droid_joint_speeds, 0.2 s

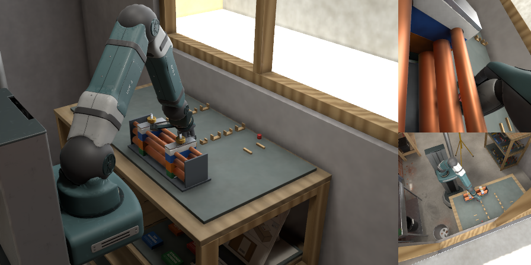R joints -32 42 112 -12 -16, 533 302 33, 12 -12 -98, 71 71 0, 2, tips 15 34 124, 16 59 125, 7 44 71. Torso joints 611. Base. Camera -257 -860 853, 51 72 -47, 81 -58 -1

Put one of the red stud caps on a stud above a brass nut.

[0.11, -0.05, -0.17, 0.22, 0.02, 1.00, -0.004, -0.021, 0.008, -0.002, 0.015, 0.005, 0.000, 0.000, -0.005, 0.000, 0.000, 0.000, 0.00]
